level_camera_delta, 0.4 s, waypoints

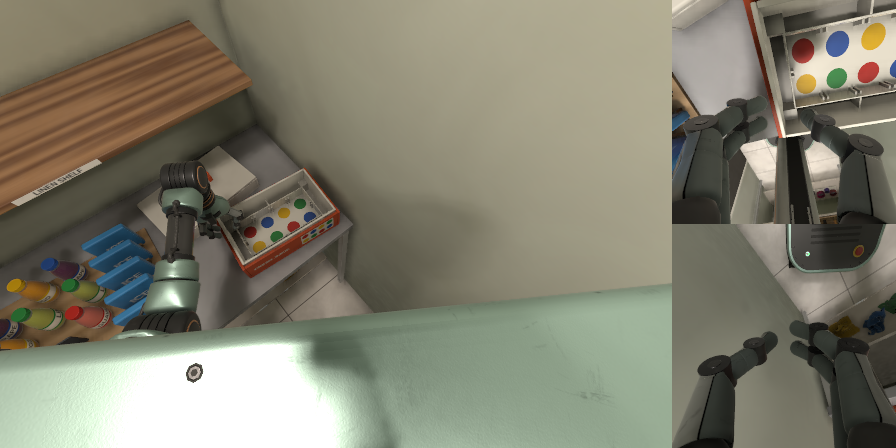R 226 831 92, -1 99 15, -99 0 -10, 12, tips 0 -15 146, 12 14 147, -12 14 147. L -304 727 345, 2 100 -1, 93 -2 36, 33, tips 0 25 145, 12 -25 147, -12 -25 147. Base. Camera 1686, 0 90 44, 100 0 0

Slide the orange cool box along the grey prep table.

R503501500500500500501t500500500i500500500m500500500 L483543498497474509501t500501500i500500500m500500500 B500500500
